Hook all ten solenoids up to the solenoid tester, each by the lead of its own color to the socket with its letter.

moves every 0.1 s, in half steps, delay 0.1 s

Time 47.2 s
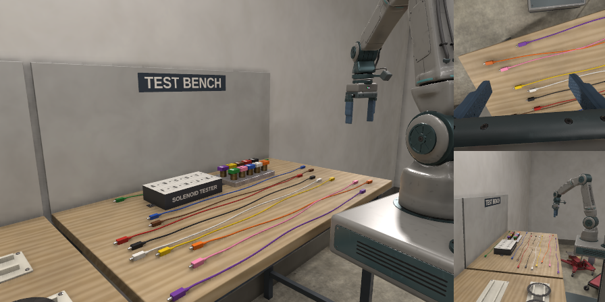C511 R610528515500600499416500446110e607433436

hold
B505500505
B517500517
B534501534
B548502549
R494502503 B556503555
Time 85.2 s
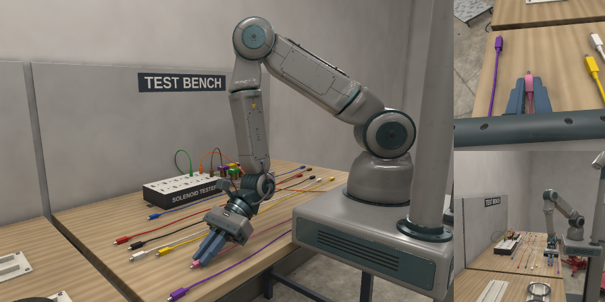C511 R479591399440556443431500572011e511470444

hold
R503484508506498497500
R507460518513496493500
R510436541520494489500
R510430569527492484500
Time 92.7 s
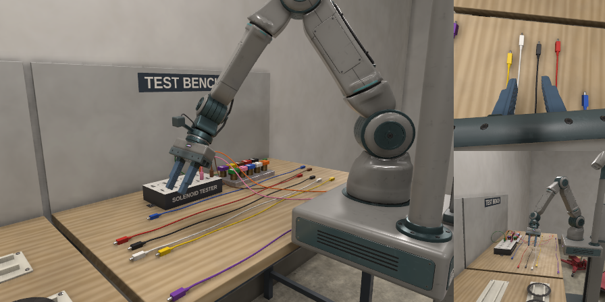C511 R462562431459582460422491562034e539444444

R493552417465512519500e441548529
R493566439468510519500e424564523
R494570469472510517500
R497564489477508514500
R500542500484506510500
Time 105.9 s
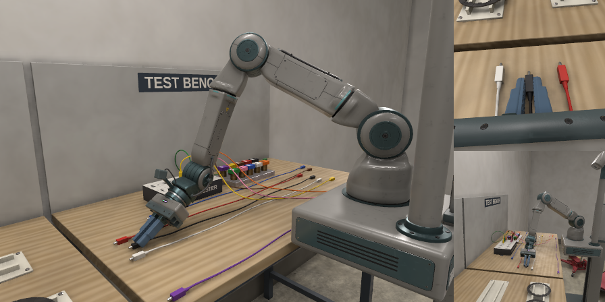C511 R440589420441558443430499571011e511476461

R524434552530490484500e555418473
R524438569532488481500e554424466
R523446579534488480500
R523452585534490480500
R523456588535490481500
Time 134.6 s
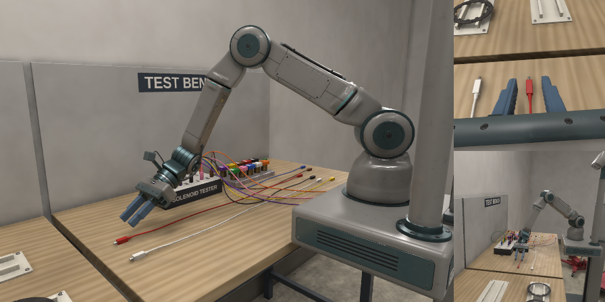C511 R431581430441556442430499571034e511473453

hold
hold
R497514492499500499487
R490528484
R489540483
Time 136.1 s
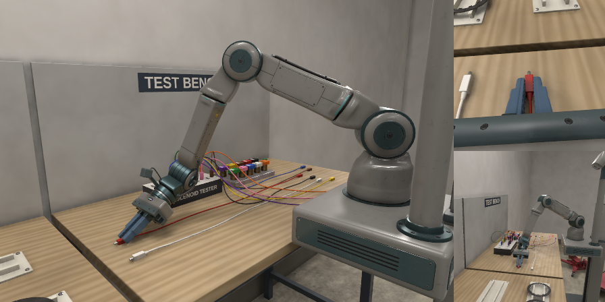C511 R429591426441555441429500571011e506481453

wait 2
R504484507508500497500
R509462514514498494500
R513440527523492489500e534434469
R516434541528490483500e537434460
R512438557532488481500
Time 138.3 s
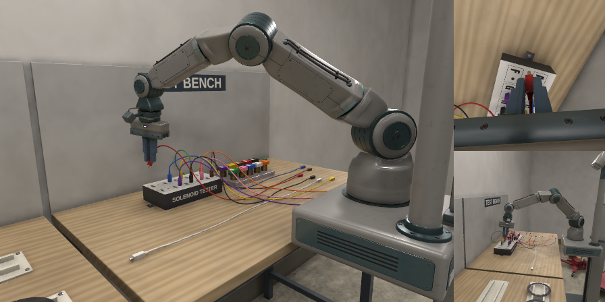C511 R434553486494599515407489535011e510471434

R503510574535490481500
R502540558535488481500
R500564531534488483500
R501574513531490483500
R500568500525492486500
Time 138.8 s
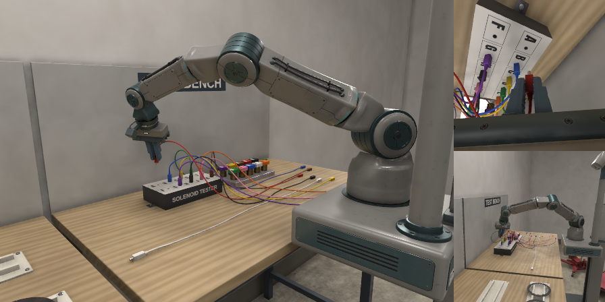C511 R435558503506590543403496524011e503483431

R499554499518494490500
R500530500
hold
hold
R501500499500500500500
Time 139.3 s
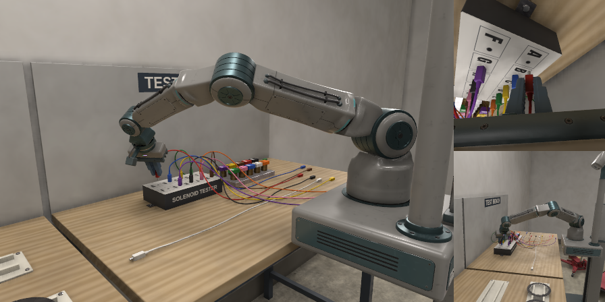C511 R435569503511583555402500519011e499493425

hold
R500504500
R501514501
R501520501
R501520501
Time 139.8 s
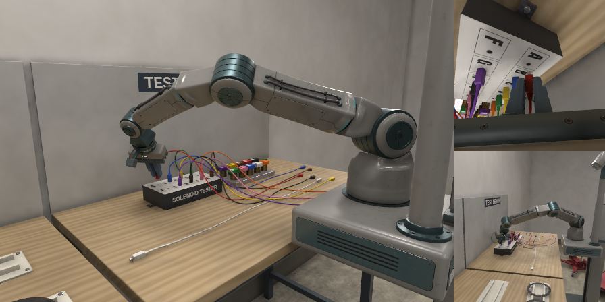C511 R435571503511583555402500519011e499494425

R500516500
R500518500
R500520500
R500522500
R501528501
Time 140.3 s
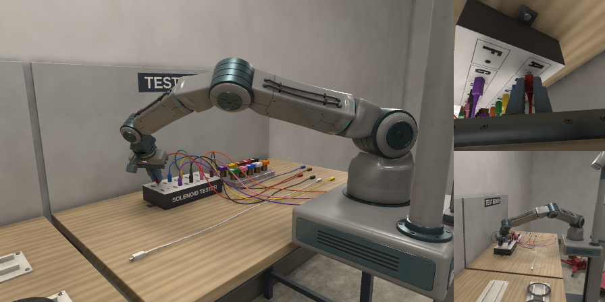C511 R435575503511582556402500519011e498496425

R501532501
R501532501
hold
R501520501
R501508501
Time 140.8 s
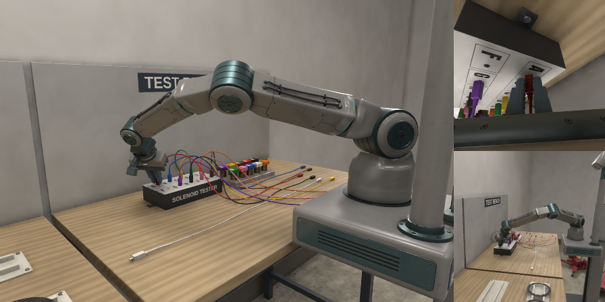C511 R435576503510582556402500519011e498497425

R501502501
hold
hold
R501502501500500500510
R501502501500500500509
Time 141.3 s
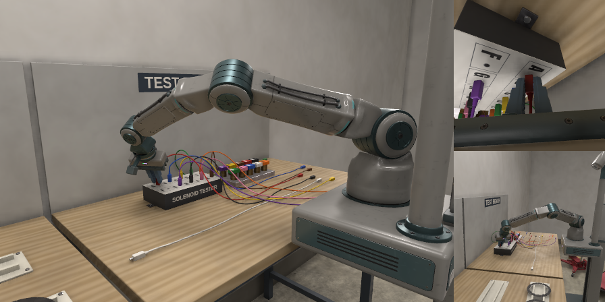C511 R435576503511583555402500519011e498497426

hold
hold
R500496497
R497478486
R496458473496500501500
R494440460487504507500
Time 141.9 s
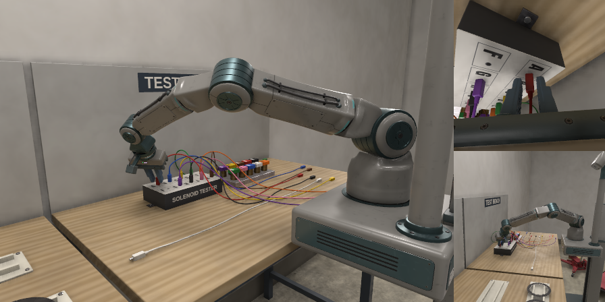C511 R435574501511583555402500519020e498496425

R491430455476508513500
R490424451469510517500
R491422443465512519514
R498438431465512519500
R503456418465512519500
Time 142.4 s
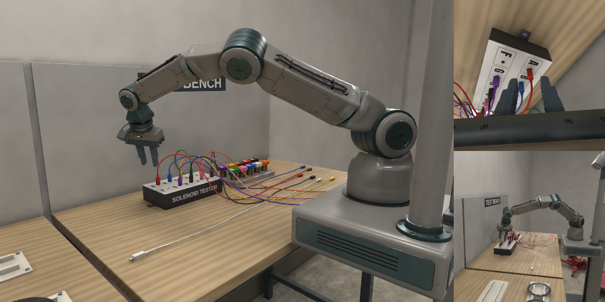C511 R433556488503594534404493527034e505480427

R508480407463510517500e538444487
R512494402463512517500
R515506402465512519500
R517512404465512519500
R519514404463512520500
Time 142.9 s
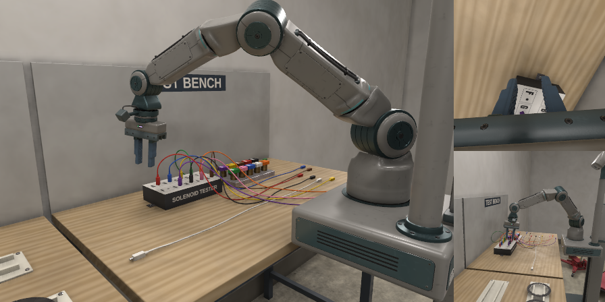C511 R435553465489599505409488540034e514466424

R519518404463512520500
R519518404465510519500
R518520405465510519500
R517522407465510519500
R518524408465512519500
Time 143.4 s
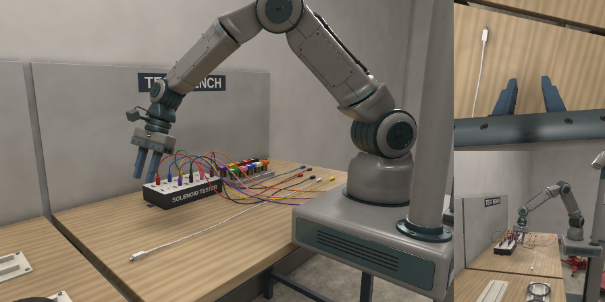C511 R440558440471593476416487553034e524455426

R519528407463512517500e514486523
R519530407462510519500e504496524
R517538409463510520500
R515546417463512520500
R512560436465512519500
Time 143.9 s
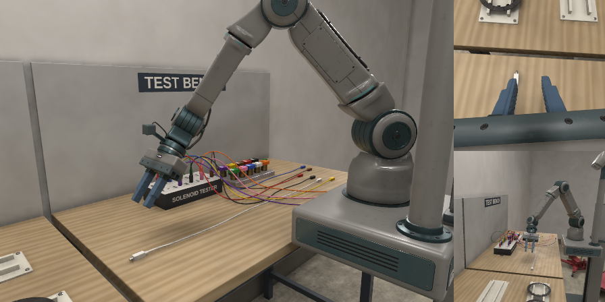C511 R444566417454576453423493564034e527452432

R507568459468510516500
R500566483475508514500
R499552496480508511500
R500528503489504509500
hold
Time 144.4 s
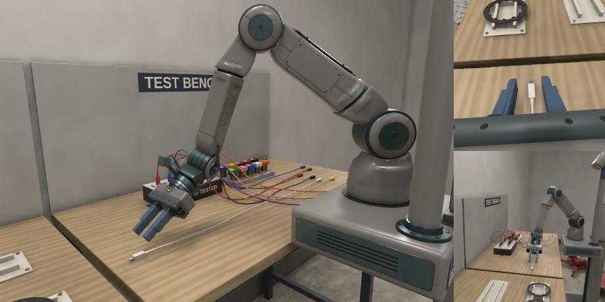C511 R446580409442557442430499571034e515464437

R500500500
hold
hold
R496514496500500500487e490512490
R491528494
R490540493
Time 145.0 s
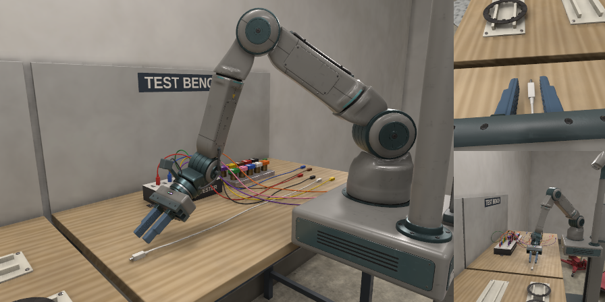C511 R446582409441556442429499571020e513467438

R494542497
R499536499500498500500
R499526499
R500514500
hold
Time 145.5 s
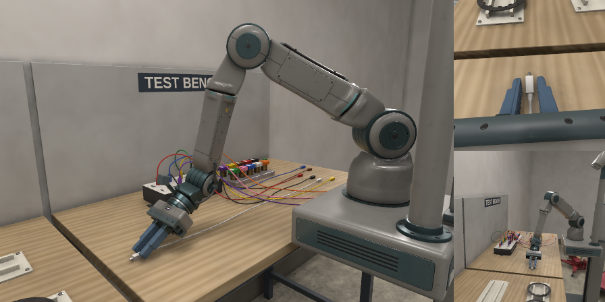C511 R444591408442556441429499570021e508475437

R501504501501500499479
hold
hold
hold
hold
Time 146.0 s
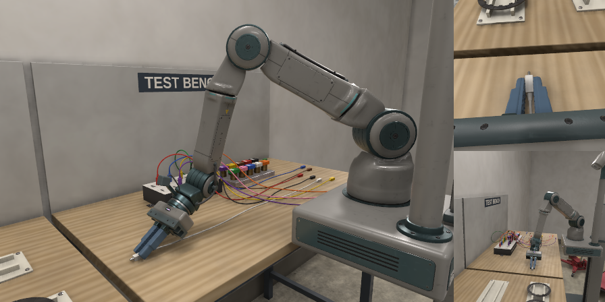C511 R444591408442556441428499570011e508475437

hold
R504484507506500497500
R509462514513498493500
R513438530523494489500
R513432547530490484500
R509438565532490481500e555434493
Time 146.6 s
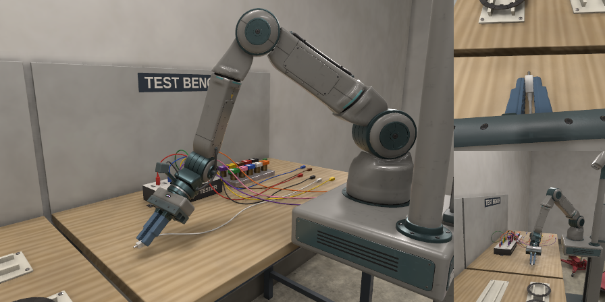C511 R446583412447565446426496568011e513467436

R505446575532490481500e545450489
R502452581535488481500e535464481
R502456583535488481500e525476474
R500460585535490481500
R500462585535490481500
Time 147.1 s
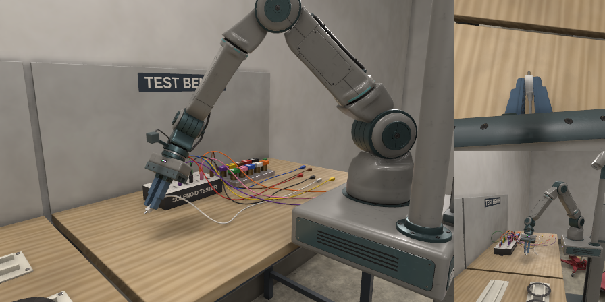C511 R447570432463586464419490558011e524454433

R500464585535488481500
R502466586535488481500
R500468588535490481500
R500468588535490481500
R499468586534490480500
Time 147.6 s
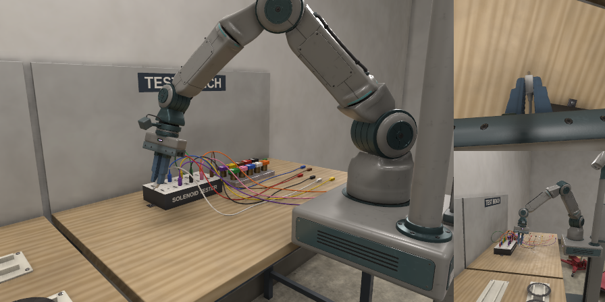C511 R447560453480597489412487546011e524455426

R498468588534488480500
R498470588535488481500
R499474589535490481500
R499478589535490481500
R498486591534488483500
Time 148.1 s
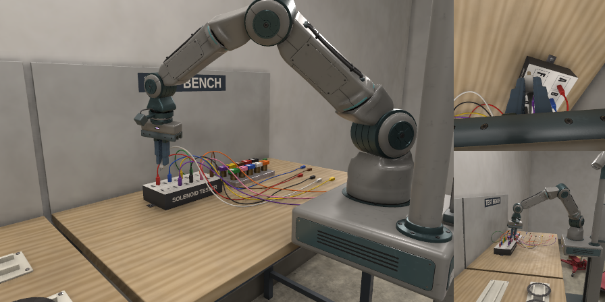C511 R446553476496598518406490534011e519461423

R499510581534488483500
R499536566534490483500e457562478
R499562538534490483500
R499574513532490484500
R501570501527492487500
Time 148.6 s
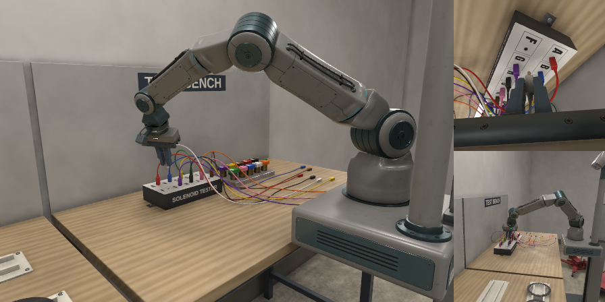C511 R446560492508589545403497523011e509474419

R501556499517494491500
R500532500507496496500
hold
R500500500500500500500
hold
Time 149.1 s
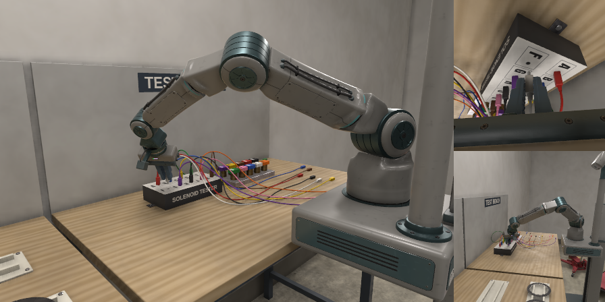C511 R446569492511583555402500519011e505484413

hold
R501506499
R503514500
R501520499
R500518500
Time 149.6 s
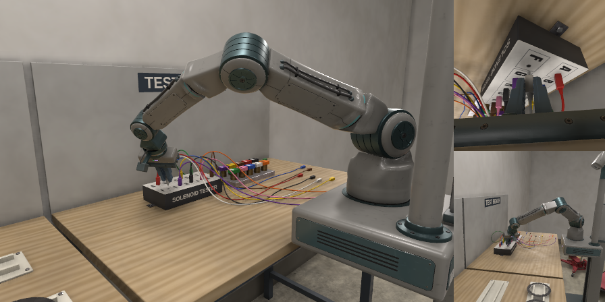C511 R446571492511583555402500519011e504485413

R500518500
R500518500
R500520500
R500524500500500500500
R500528500
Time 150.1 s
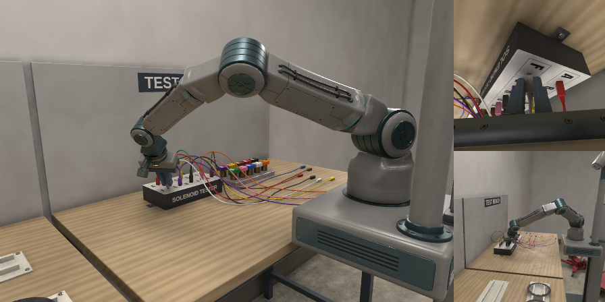C511 R446575492511583555402500519011e503487413

R500530500
R500526500
R501524501
R501514501
R501504501
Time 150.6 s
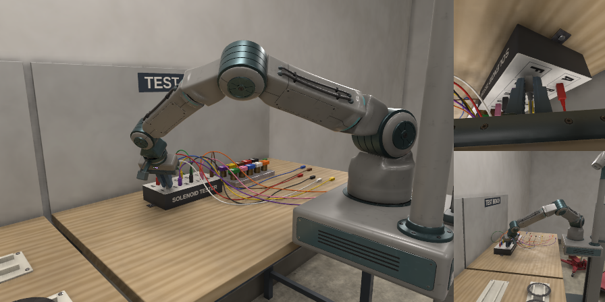C511 R446576492511582556402500519011e503489412

R501502501
hold
hold
R501502501500500500510
R501502501500500500509
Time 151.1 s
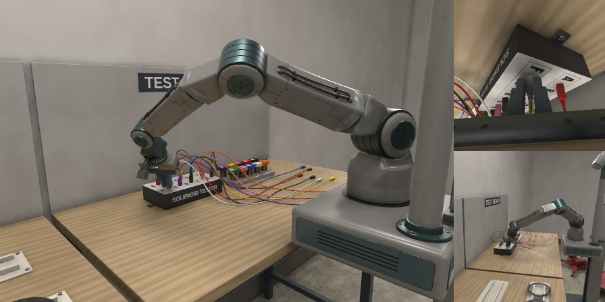C511 R446576492511583555402500519011e503488413

hold
R500500500
R499488490
R496468479
R493442462496494496500
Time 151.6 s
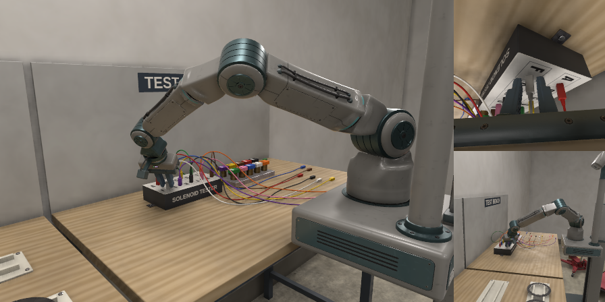C511 R446575491511583555402500519020e503488412

R490422451489486489500
R496410445483480483514
R507406448482478479500
R534412463480476477500
R571430486479476479500
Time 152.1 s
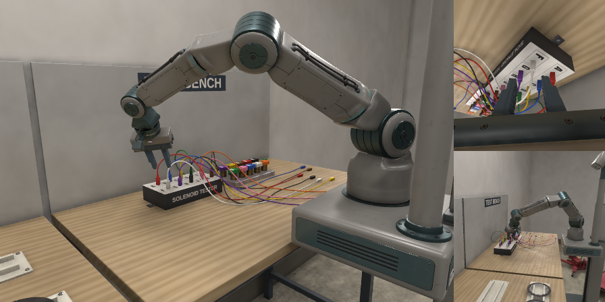C511 R445554478514587547401513504034e510475412

R602450508479476479500
R615466518479476479500
R617478521480476477500
R617486524480476477500
R619492525480476477500e555450529
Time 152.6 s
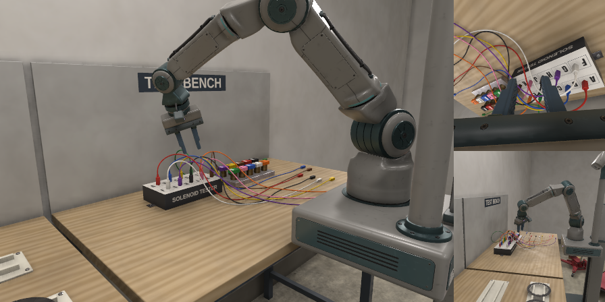C511 R471544480521591535407530479034e525455418

R620498526479476476500e551456531
R619502528479476476500e548462534
R620506529479476479500e547466535
R620508529479474479500
R619510528480474477500
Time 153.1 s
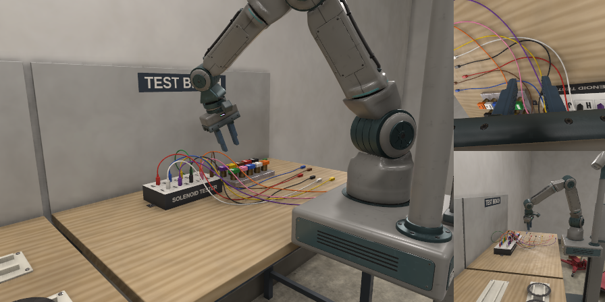C511 R501544487532592523421540453034e539443426

R617512529480476477500
R617514529480476477500
R617516529480476477500
R617518529480474477500
R617520529480474477500
